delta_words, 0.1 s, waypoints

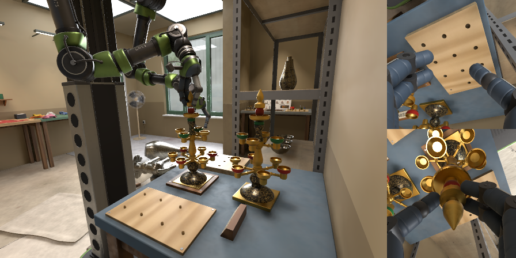R -11 30 659, -1 100 1, -58 -1 82, 23, tips 0 -21 145, 12 19 146, -12 20 146. L 30 165 912, 10 98 -18, 88 0 48, 40, tips 0 29 145, 12 -28 147, -12 -28 146. Base. Camera 333, -1 19 98, 100 3 0

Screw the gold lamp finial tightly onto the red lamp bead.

R near 2 tipnear 1 cw 25 close 2m500499499 L right 0 close 1t500499500i500501500m500500500 B500500500
